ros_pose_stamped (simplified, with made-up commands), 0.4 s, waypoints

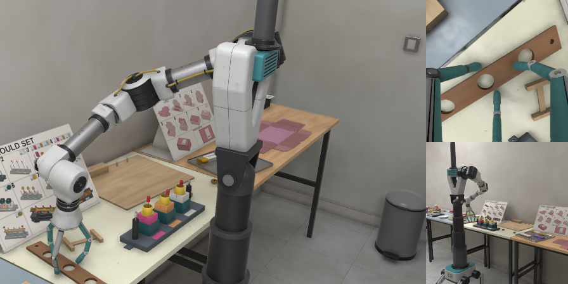R 429 200 818, 17 -11 -98, 23 -96 14, 68, tips 0 -40 199, 35 20 200, -35 21 200. Base. Camera -386 1265 1705, 32 -88 -35, -92 -38 9
pose: {position: {x: 0.4294, y: 0.2001, z: 0.8175}, orientation: {x: 0.987, y: 0.124, z: 0.076, w: 0.064}}
gripper: {position: 0.0682}
thumb: {thumb_x: 0.0000, thumb_y: -0.0402, thumb_z: 0.1994}
index: {index_x: 0.0350, index_y: 0.0202, index_z: 0.1998}
middle: {middle_x: -0.0353, middle_y: 0.0205, middle_z: 0.1999}
base: {forward: 0.0000, left: 0.0000, turn_left: 0.000}

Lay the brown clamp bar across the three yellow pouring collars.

pose: {position: {x: 0.4295, y: 0.1995, z: 0.8119}, orientation: {x: 0.987, y: 0.123, z: 0.074, w: 0.065}}
gripper: {position: 0.0691}
thumb: {thumb_x: 0.0000, thumb_y: -0.0416, thumb_z: 0.1998}
index: {index_x: 0.0349, index_y: 0.0207, index_z: 0.1998}
middle: {middle_x: -0.0351, middle_y: 0.0204, middle_z: 0.2001}
base: {forward: 0.0001, left: 0.0000, turn_left: 0.000}
